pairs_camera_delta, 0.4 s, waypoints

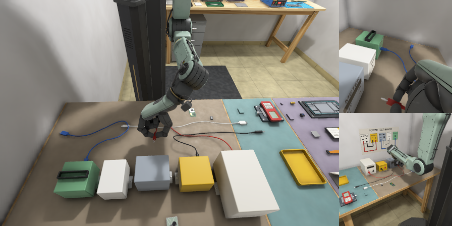R -54 89 576, -1 88 48, -99 -8 14, 0, tips 22 43 128, 25 67 131, 8 54 75, -14 52 67. Base. Camera 564, 3 -65 -76

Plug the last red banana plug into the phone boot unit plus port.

position x=+55 y=+6 z=+3 rotation rx=-1.6 ry=-9.9 rz=-13.7 grip=+1 thumb thumb_x=+2 thumb_y=+8 thumb_z=-3 index index_x=+1 index_y=-7 index_z=-4 middle middle_x=+0 middle_y=+0 middle_z=+0 ring ring_x=+0 ring_y=+0 ring_z=+0 | base forward=+0 left=+0 turn_left=+0.0
